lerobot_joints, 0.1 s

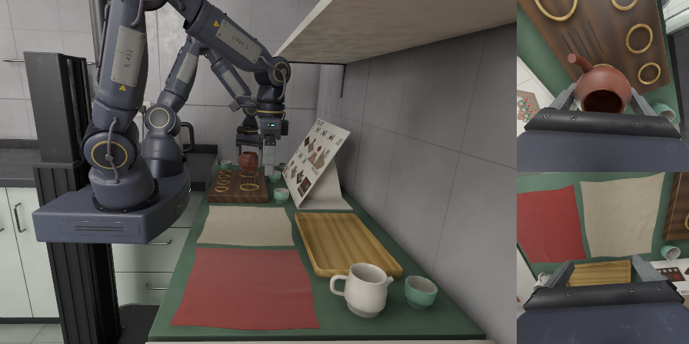R joints -16 21 2 104 -22 63 29, 422 -144 200, 0 0 -100, 0 100 0, 110. L joints 2 20 -19 117 -19 39 54, 374 330 86, 0 -1 -100, -86 51 0, 93. Torso joints 507. Base. Camera 375 -870 386, 3 96 -27, 100 -2 4
{"right_j1.pos": -15.9, "right_j2.pos": 21.0, "right_j3.pos": 1.5, "right_j4.pos": 104.0, "right_j5.pos": -22.2, "right_j6.pos": 63.1, "right_j7.pos": 28.9, "right_grip.pos": 100, "left_j1.pos": 2.3, "left_j2.pos": 20.4, "left_j3.pos": -19.0, "left_j4.pos": 116.6, "left_j5.pos": -19.4, "left_j6.pos": 38.7, "left_j7.pos": 54.3, "left_grip.pos": 84, "t1.pos": 506.6, "forward.pos": 0.0, "left.pos": 0.0, "turn_left.pos": 0.0}

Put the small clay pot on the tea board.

{"right_j1.pos": -15.9, "right_j2.pos": 21.0, "right_j3.pos": 1.5, "right_j4.pos": 104.0, "right_j5.pos": -22.2, "right_j6.pos": 63.1, "right_j7.pos": 28.9, "right_grip.pos": 100, "left_j1.pos": 2.9, "left_j2.pos": 21.3, "left_j3.pos": -18.9, "left_j4.pos": 116.6, "left_j5.pos": -19.3, "left_j6.pos": 37.7, "left_j7.pos": 53.8, "left_grip.pos": 74, "t1.pos": 506.6, "forward.pos": 0.0, "left.pos": -0.1, "turn_left.pos": 0.0}
